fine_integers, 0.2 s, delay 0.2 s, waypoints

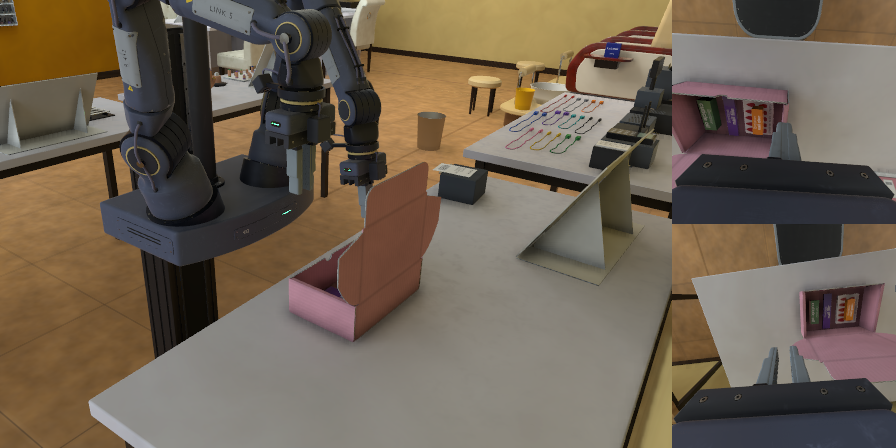R 452 -233 1091, 0 0 -100, 4 100 0, 16. L 393 71 922, 15 -2 -99, 4 100 -2, 0. Base. Camera 969 -885 1409, -51 75 -42, 82 58 3
45230,-23261,109090,596,31378,-40,1587,39294,7106,92214,507,29858,-273,0,0,0,0

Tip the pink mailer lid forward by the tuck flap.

49570,-14461,110915,574,31385,-13,27,46970,11889,95154,507,28774,-389,0,-13,-20,-2
